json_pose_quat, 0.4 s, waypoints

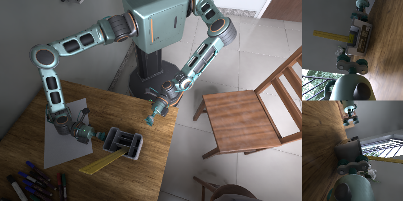R 509 -527 51, 70 71 -7, 4 5 100, 0. L 547 -333 61, 49 -87 -8, -3 7 -100, 40. Camera 760 -402 663, -44 19 -88, 47 88 -5
{"right": {"position": [0.509, -0.527, 0.051], "rotation": [0.262, 0.277, 0.677, 0.630], "gripper": 0.000}, "left": {"position": [0.547, -0.333, 0.061], "rotation": [0.176, -0.184, 0.710, -0.657], "gripper": 0.040}}

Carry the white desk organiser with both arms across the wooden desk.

{"right": {"position": [0.527, -0.510, 0.050], "rotation": [0.262, 0.277, 0.677, 0.629]}}
